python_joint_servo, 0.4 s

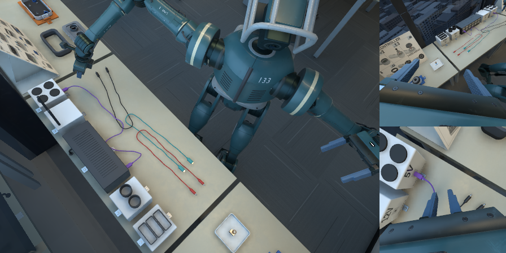R joints 34 109 -66 88 -90 49 56, 278 -711 99, 13 -32 -94, -92 -40 1, 25. L joints -11 68 69 122 -59 95 -37, 306 359 403, 57 -60 -56, -82 -45 -36, 110. Torso joints 332. Base. Camera 760 -4 1038, -46 -11 -88, -45 88 12
right.servo_j([0.600, 1.904, -1.153, 1.543, -1.579, 0.851, 0.977])
right.gripper.move(0.025)
left.servo_j([-0.187, 1.195, 1.196, 2.128, -1.028, 1.654, -0.649])
left.gripper.move(0.110)
torso.move(0.332)
base.move(0.000, 0.000, 0.000)

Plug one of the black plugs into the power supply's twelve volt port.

right.servo_j([0.541, 1.984, -1.166, 1.684, -1.627, 0.938, 1.545])
